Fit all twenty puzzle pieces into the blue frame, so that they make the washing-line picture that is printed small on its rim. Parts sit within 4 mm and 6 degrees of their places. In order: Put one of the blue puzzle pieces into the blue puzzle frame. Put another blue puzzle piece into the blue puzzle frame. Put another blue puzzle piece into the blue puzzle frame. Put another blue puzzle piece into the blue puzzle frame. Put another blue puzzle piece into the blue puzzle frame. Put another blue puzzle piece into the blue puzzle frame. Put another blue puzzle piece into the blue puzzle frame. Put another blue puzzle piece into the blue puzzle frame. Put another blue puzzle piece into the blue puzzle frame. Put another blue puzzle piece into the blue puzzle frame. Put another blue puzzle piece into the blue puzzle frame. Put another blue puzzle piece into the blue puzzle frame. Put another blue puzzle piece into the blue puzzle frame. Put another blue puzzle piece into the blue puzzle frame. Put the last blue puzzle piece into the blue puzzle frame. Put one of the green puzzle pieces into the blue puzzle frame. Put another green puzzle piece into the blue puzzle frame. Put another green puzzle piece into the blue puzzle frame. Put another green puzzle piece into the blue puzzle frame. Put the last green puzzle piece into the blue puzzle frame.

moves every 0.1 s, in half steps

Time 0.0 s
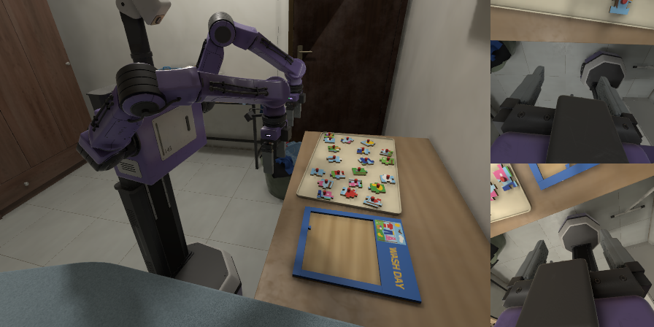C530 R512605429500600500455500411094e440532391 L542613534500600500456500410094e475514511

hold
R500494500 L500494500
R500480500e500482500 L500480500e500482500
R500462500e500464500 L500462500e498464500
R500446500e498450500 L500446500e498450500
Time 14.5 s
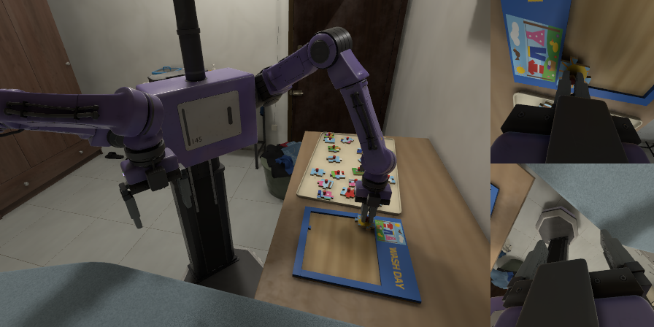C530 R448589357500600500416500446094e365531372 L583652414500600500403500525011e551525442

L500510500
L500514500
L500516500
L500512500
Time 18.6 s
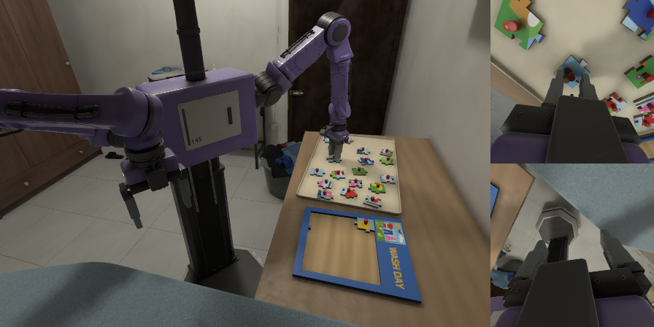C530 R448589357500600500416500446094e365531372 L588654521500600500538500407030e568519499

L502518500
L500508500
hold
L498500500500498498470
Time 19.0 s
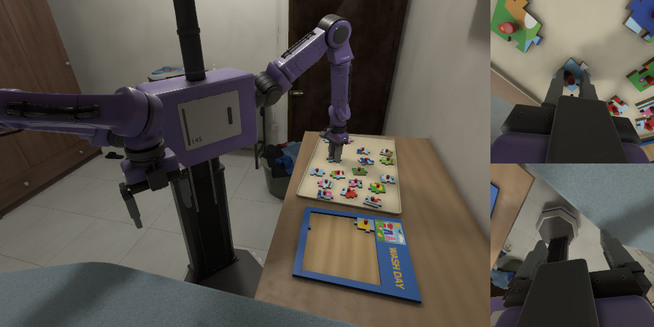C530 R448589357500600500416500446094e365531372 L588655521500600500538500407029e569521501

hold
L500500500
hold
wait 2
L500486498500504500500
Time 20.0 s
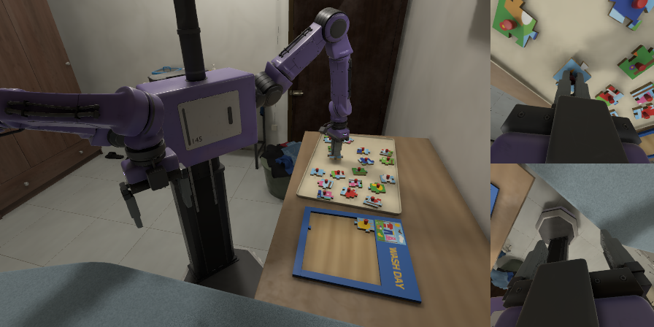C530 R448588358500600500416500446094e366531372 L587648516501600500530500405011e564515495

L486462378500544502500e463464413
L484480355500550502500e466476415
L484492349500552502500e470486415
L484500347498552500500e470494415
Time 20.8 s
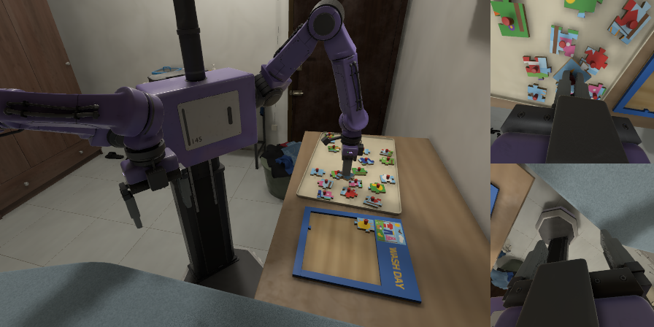C530 R448589357500600500416500446094e366531372 L583643465500600501469501405011e551510462

L485500345498552500500
L485500345498552502500
L485500345498552502500
L485500345498552500500
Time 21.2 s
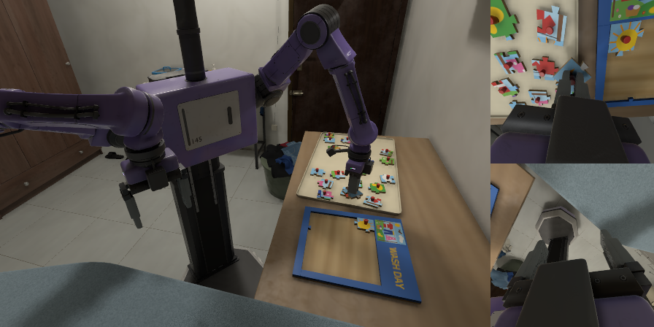C530 R448589357500600500416500446094e366531372 L580643437500600501440501420011e543513447

L485500345498552500500e458534439
L485500345498552500500e462540441
L486502348498552500500
L488510362498550500500
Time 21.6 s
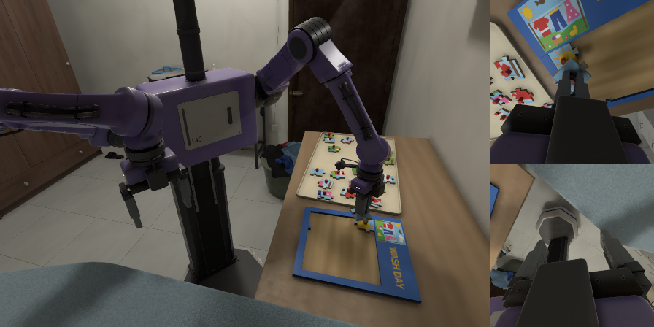C530 R448588357500600500416500446094e366531372 L578643409500600501417500444011e536521436

L489522382498548500500
L493532412498540500500
L496538440498532500500
L499534468498520500500
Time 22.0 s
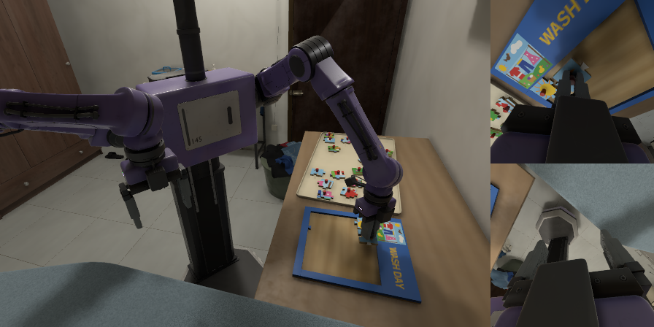C530 R448589357500600500416500446094e365531372 L576648391500600501405500468011e536530430

L500526486
L502514496498504498500
hold
hold
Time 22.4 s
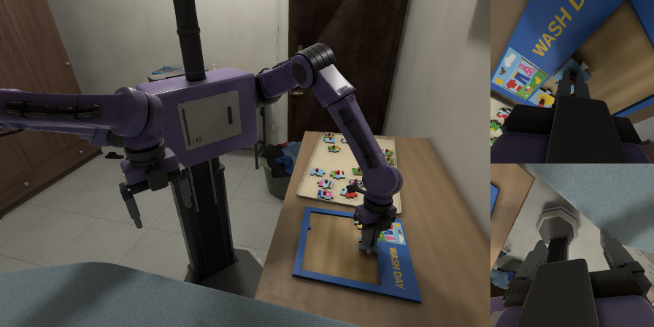C530 R448589357500600500416500446094e365531372 L576652390500600500404500473011e537533429

hold
L500500500
L500504500
L500508500
L500510500
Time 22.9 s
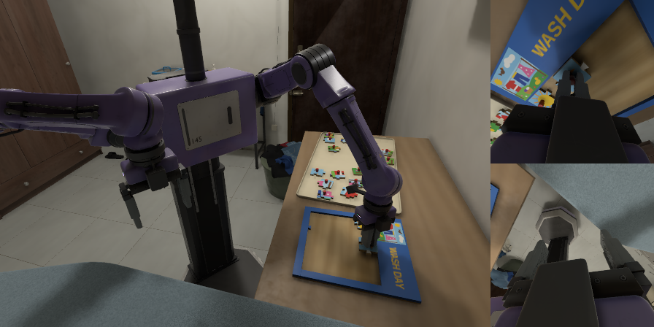C530 R448589357500600500416500446094e366531372 L576653390501600500404500473011e537534429

L502514500
L500516502
L500512502
hold
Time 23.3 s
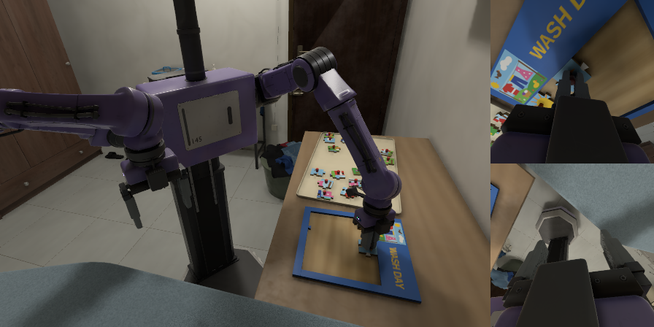C530 R448589357500600500416500446094e366531372 L576655390501600500404501473011e538536428

hold
L500500500500500502519
hold
hold
hold
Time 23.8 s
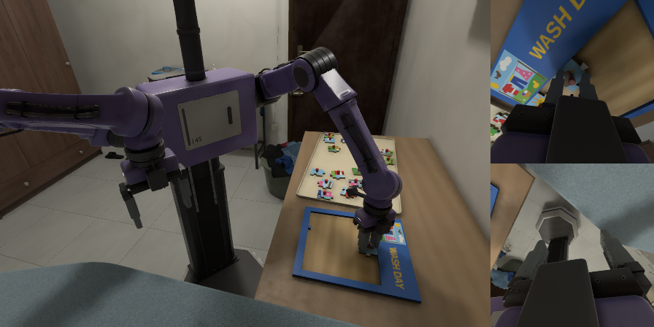C530 R448589357500600500416500446094e366531372 L576655390500600500404500473030e538536428

L500498502
L502486502500496500500
L504470506500488500500
L513452520500474500500
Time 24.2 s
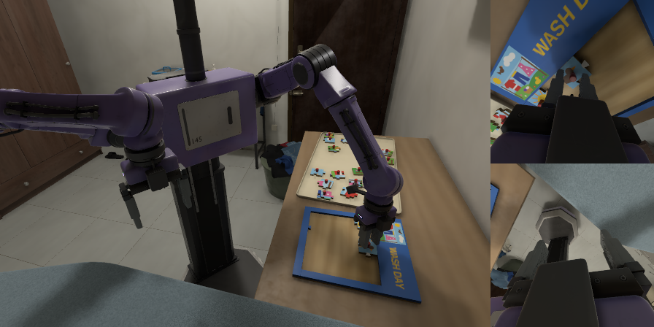C530 R448589357500600500416500446094e366531372 L576652390500600500405500469030e538534429

L525444543500460500500
L546448573500442500500
L563462602500428500500e513460532
L575480618502418500500e525472531
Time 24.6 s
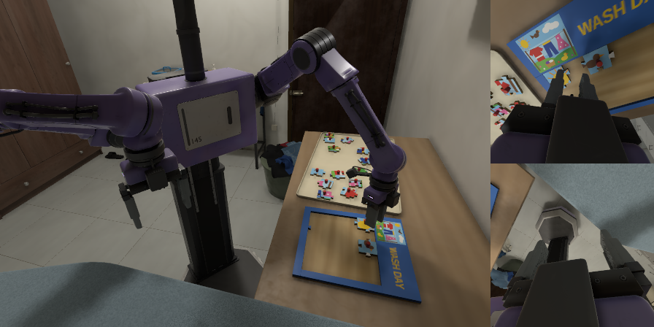C530 R448589357500600500416500446094e366531372 L585643405500600499423500436030e539525434

L578492622502414500500e535484531
L578498622502414500500e545492533
L576500624500414500500e547498533
L576500624500416500500
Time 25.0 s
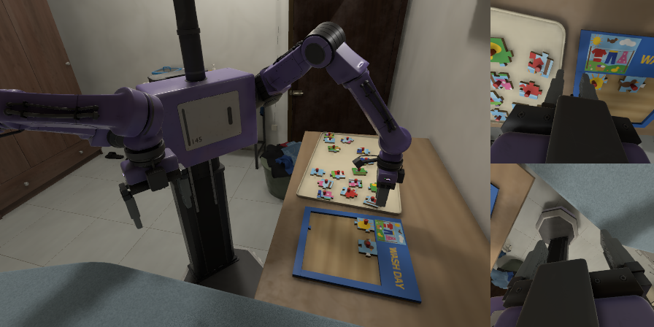C530 R448589357500600500416500446094e365531372 L599643427500600500468500405030e546523440

L576500624500416500500
L576502624502416500500
L578500624502416500500
L578500624500416500500
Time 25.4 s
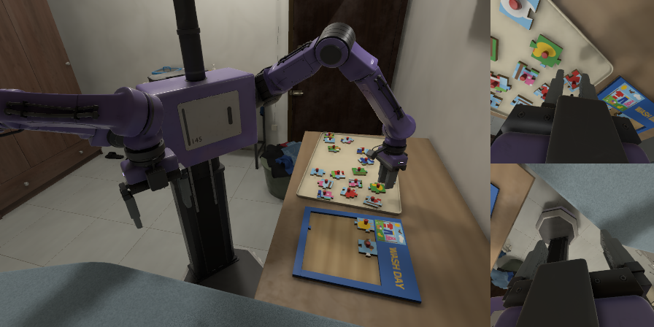C530 R448589357500600500416500446094e365531372 L613643450500600500521500402030e556525448

L576502622500416498500
L569508612500418498500e549534533
L559514598502422500500
L546522573502434500500
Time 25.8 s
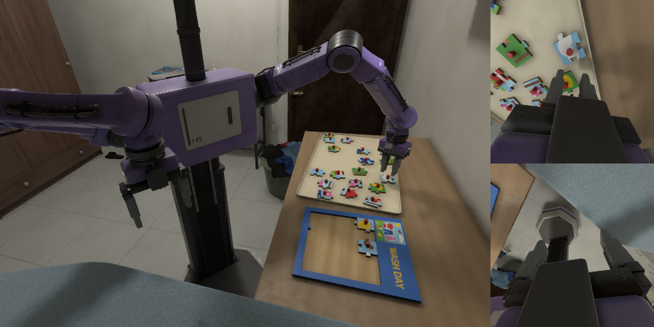C530 R448588357500600500416500446094e365531372 L624645470499600500567500426030e565530455

L534528553500450500500
L519528531500468498500
L510522514500482498500
L502512504
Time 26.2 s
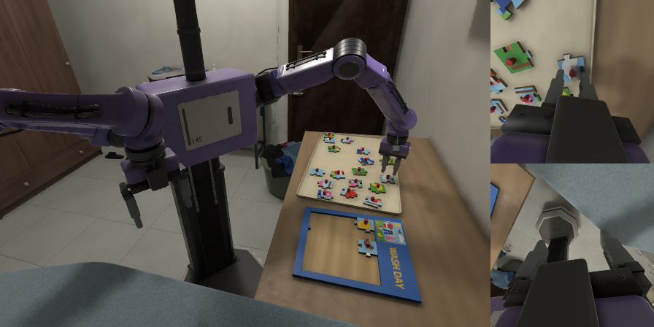C530 R448588357500600500416500446094e365531372 L628649476500600500580500440030e570536458

L500504500
hold
hold
hold
L500512498
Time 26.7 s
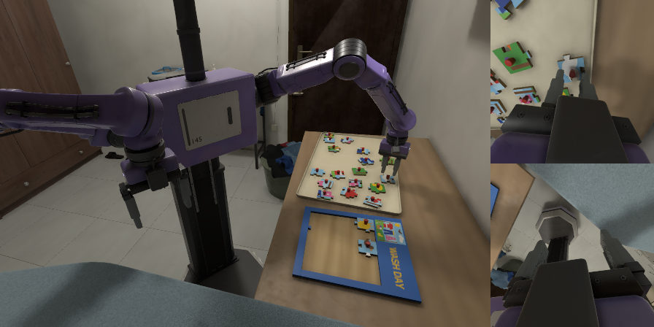C530 R448589357500600500416500446094e366531372 L628650476500600500580500440030e570536458

L502524498
L502532498
L502528498
L500518500
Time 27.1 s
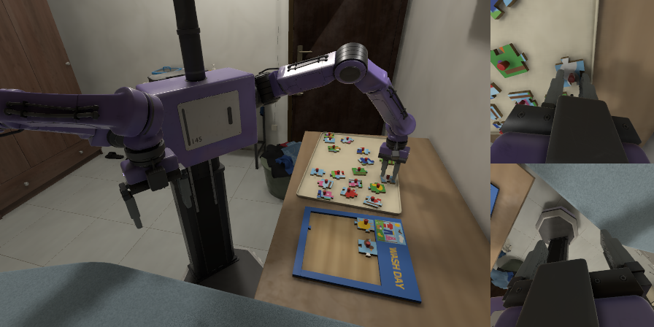C530 R448589357500600500416500446094e365531372 L628654475500600500580500440030e571540458

hold
hold
L498500500500500500470
hold
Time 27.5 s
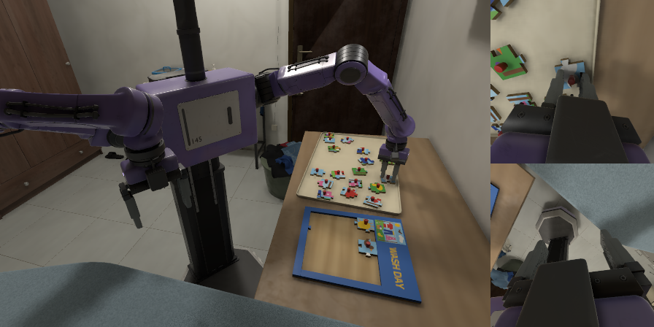C530 R448589357500600500416500446094e365531372 L628655475500600500580500440021e572540458

hold
hold
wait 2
L500488498500504500500
L498472494500512500500
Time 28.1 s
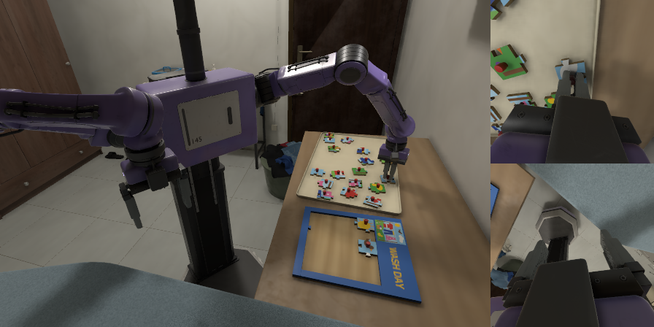C530 R448589357500600500416500446094e366531372 L628655475500600500580500440011e572540458

L491454482500528500500
L477444465500546500500
L460448437500568500500e455448471
L447458410500584500500
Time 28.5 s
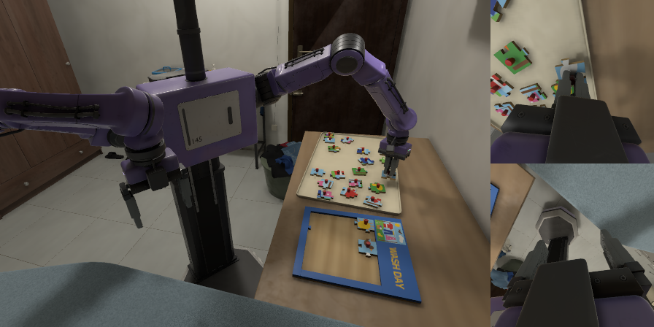C530 R448588357500600500416500446094e366531372 L625646470501600500562499421011e566532456

L437476392500594502500
L433488386502598502500
L431498388502598502500
L433500388500598500500
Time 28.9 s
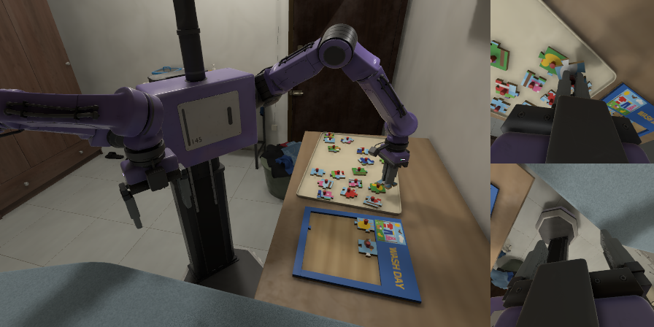C530 R448589357500600500416500446094e366531372 L613643449500600501505501400011e557525449

L431500388498598500500
L433498386498598500500e459490469
L431500386500596502500
L433500386500596502500
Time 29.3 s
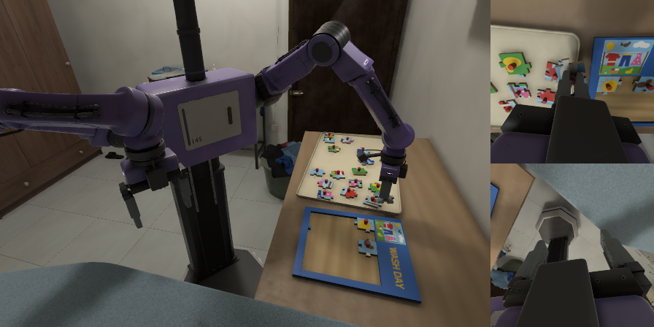C530 R448588357500600500416500446094e366531372 L601643428500600500446500416011e549523443

L431500386500596500500
L433500388498598500500
L431500388500598500500
L433500388500598500500
